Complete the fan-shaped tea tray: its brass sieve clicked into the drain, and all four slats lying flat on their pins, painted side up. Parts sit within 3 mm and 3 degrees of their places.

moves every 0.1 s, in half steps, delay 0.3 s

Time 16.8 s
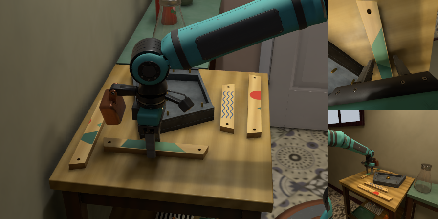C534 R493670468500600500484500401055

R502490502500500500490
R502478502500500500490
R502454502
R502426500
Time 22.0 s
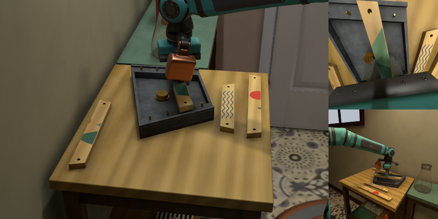C534 R510660527500600500599500512035

R502502500
hold
hold
R502498498500500500510
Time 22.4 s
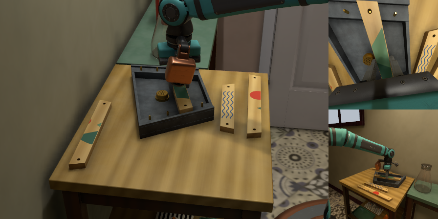C534 R510662527500600500599500512035

R502498498500500500507
hold
hold
R502494500
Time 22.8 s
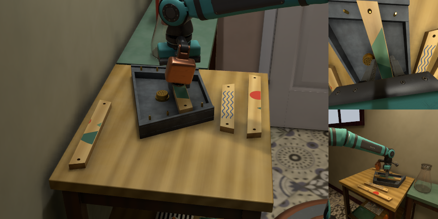C534 R510662527500600500599500512042

R502486500
R502472500
R500454498
R506444497500502500500
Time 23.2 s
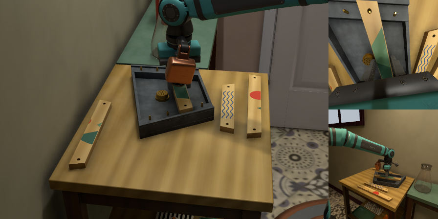C534 R510661527500600500599500512042

R517444492500504500500
R538458487500508500513
R561474477500512500500
R588486467500518500500
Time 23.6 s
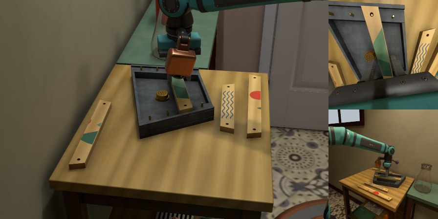C534 R511654527500600500599500512042

R610494460500524500500
R621500456500526500500
R619506455500526500500
R602518461500522500500
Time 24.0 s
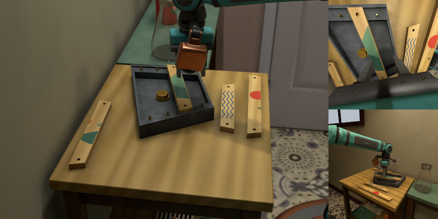C534 R523650522500600500600500503055

R577534468500518500500
R551550480500512500500
R529560489
R514554496
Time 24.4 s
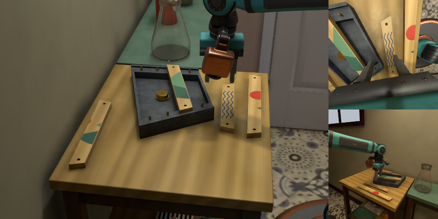C534 R539652516500600500600500491055

R506542497
R502526500
hold
hold
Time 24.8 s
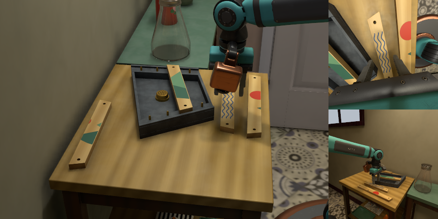C534 R544661514500600500599500487055

hold
hold
R502504498
R502510498
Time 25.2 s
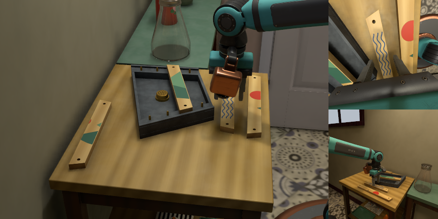C534 R544664514500600500599500487055

R502522498
R500530500
R500530500
R502524500
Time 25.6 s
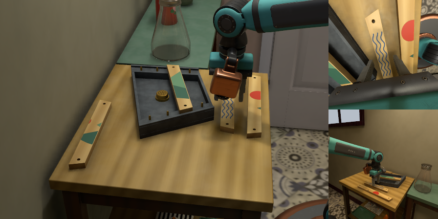C534 R544666514500600500599500487055

R502514498
hold
hold
hold
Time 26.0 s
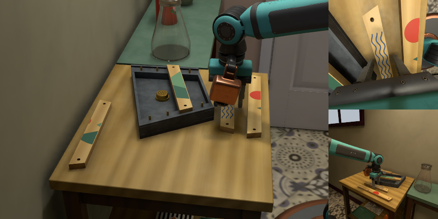C534 R544670514500600500599500487055

R502498500500500500460
R502498500500500500460
R502498500500500500460
R502498500500500500490
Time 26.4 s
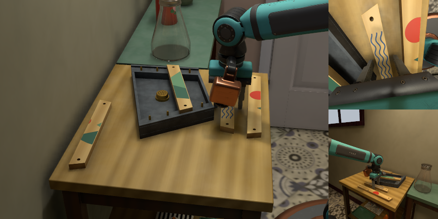C534 R544671514500600500599500487055

R502496500500500500490
R502484500500500500490
R500468500
R500440498
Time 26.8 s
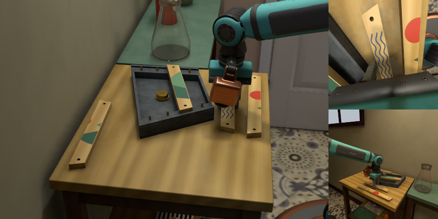C534 R544671514500600500599500487035

R500416498500502500500
R500402500500510500500
R498404502500518500500
R495428505500530500500
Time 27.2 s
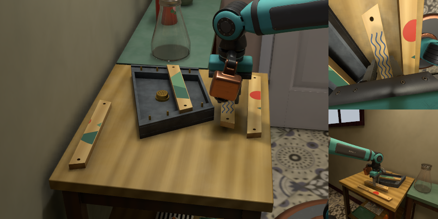C534 R544663514500600500599500487035

R491454506500540500500
R487478507500548500500
R488492508500550500500
R488496509500550500500
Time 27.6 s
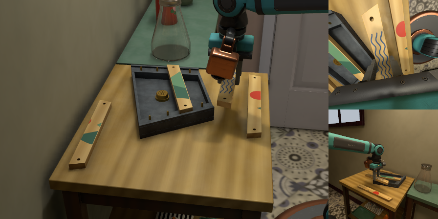C534 R543651515500600500597500476035

R488496508500550500500
R489496508500550500500
R488498508500550500500
R489500508500550500500
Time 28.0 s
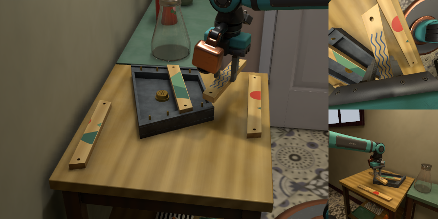C534 R541649516500600500586500449035

R488498508501550502500
R489498508501550501500
R489498506502550501500
R490498507500550500500
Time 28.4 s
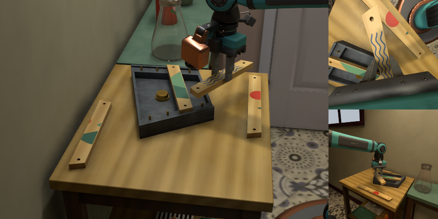C534 R538649518500600500566500424035

R488498507500550500500
R489496508500550500500
R488496508500550500500
R488498508500550500500
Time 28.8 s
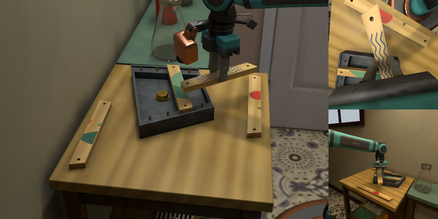C534 R537649519500600500545500410035

R488498507500550500500
R488498508500550500500
R489498507500550500500
R490498507500550500500
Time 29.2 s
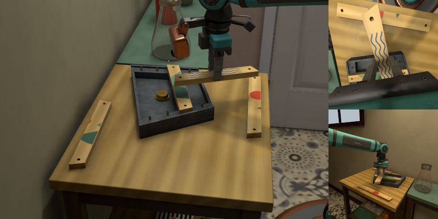C534 R534649521500600500513500401035

R488498508500550502500
R489496507500550502500
R487496508500548500500
R487496507502548500500
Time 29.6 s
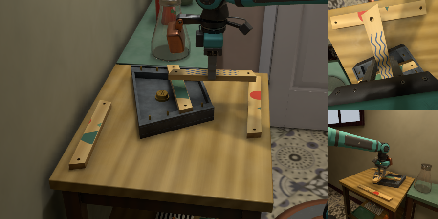C534 R532649522500600500488500401035

R488498508502550499500
R488498507500550500500
R488498508500550500500
R489498509500550500500
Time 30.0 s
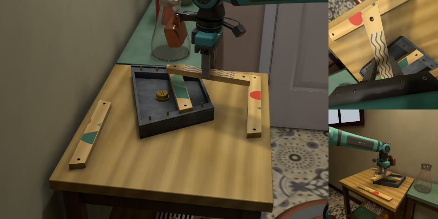C534 R530649523500600500458500409035

R488498508500550500500
R489498509500550500500
R488498508500550500500
R489496509501550501500
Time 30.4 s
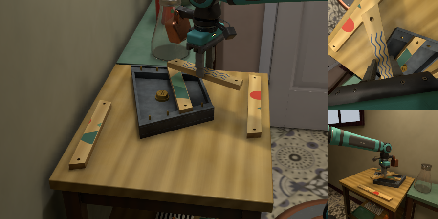C534 R528649525500600500436500423035

R489496507502550501500
R488496506502550501500
R489498507500550500500
R487502507500550500500
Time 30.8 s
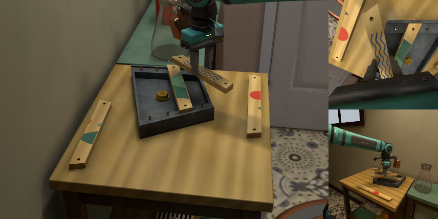C534 R526649526500600500417500444035

R488508508500548500500
R492520506500540500500
R495530505500530500500
R498534502500518500500
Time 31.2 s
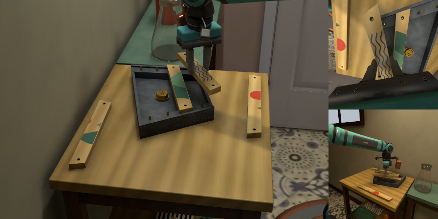C534 R523650528500600500404500470035

R500528500
R500516500
hold
hold
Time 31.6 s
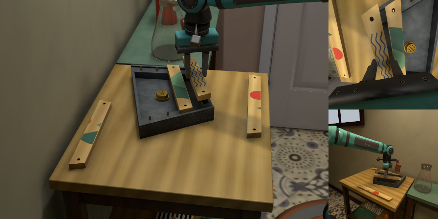C534 R522655528500600500401500487035

hold
R502498498
hold
R502500498
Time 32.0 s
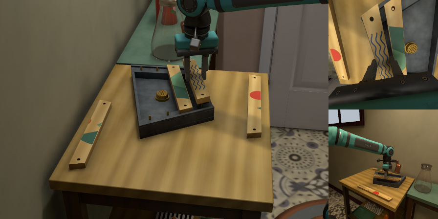C534 R522656528500600500401500487035

R502504500
R502508500
R500510500
R500510500
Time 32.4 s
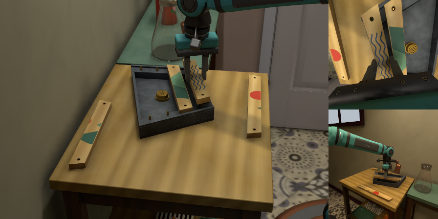C534 R522656528500600500401500487035

R500512500
R502512500
R502512498
R502510498
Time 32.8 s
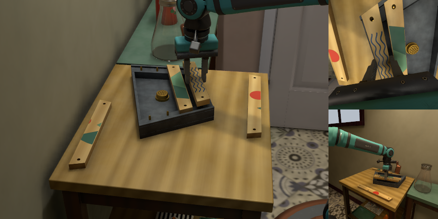C534 R522658529500600500401500487035

R502510498
R502508500
hold
hold
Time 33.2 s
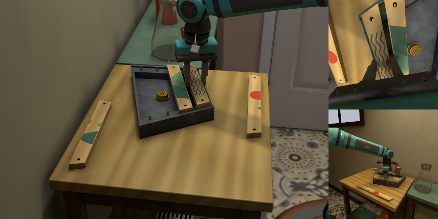C534 R522661529500600500401500487035

hold
hold
R500500498500500500510
R500500498500500500503
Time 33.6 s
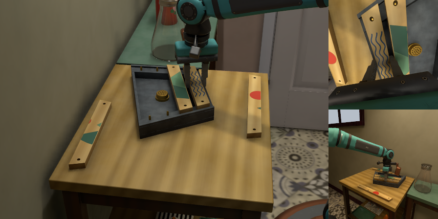C534 R522662529500600500401500487035

R500496498
R500486498
R502470498
R502452498
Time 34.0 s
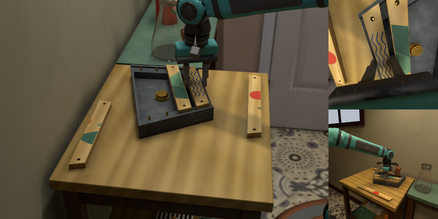C534 R522662529500600500401500487038

R508442499500502500500
R519444494500504500500
R542458489500508500516
R567474482500514502500
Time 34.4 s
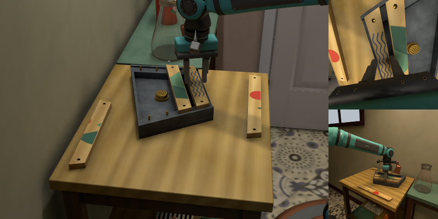C534 R522657528500600500401500487038

R595488474500520500500
R617494468500524500500
R630500464500526500500
R635504461500528500500
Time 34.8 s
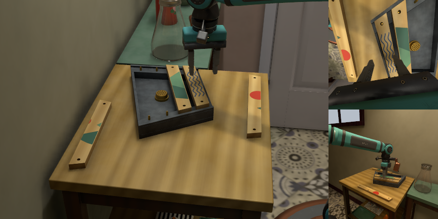C534 R529651527500600500400500493054

R625518464500526500500
R607534470500522498500
R578550478500516498500
R549558486
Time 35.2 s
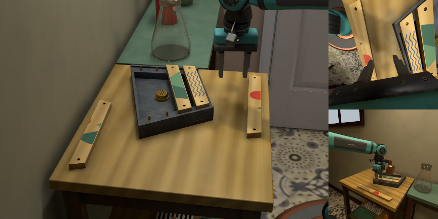C534 R550651521499600500400499508054

R525556492
R512544496
R504528499
R502512500
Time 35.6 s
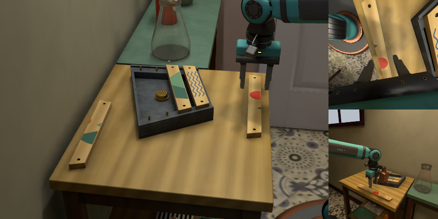C534 R562659518500600500401500517054

hold
hold
hold
R500504500
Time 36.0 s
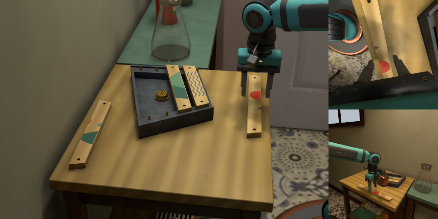C534 R563664517500600500401500517054

R500510500
R500522500
R502530500
R502530500
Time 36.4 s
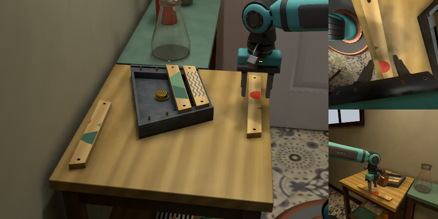C534 R563664517500600500401500517054

R502524500
R502514498
hold
hold
